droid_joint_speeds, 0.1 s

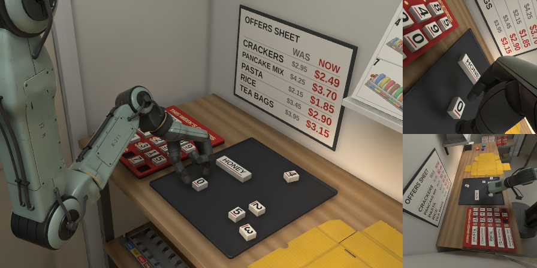R joints -47 -7 116 -36 -83 17, 445 202 52, 14 -39 -91, 95 30 2, 24, tips 19 27 149, 20 86 150, 8 52 89, -13 48 80. Torso joints 738. Camera 100 -685 775, 32 78 -53, 93 -36 2

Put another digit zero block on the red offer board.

[0.12, 0.08, -0.25, 0.04, 0.21, 0.01, 0.79, 0.000, 0.000, 0.000, 0.000, 0.000, 0.000, 0.000, 0.000, 0.000, 0.000, 0.000, 0.000, 0.000]
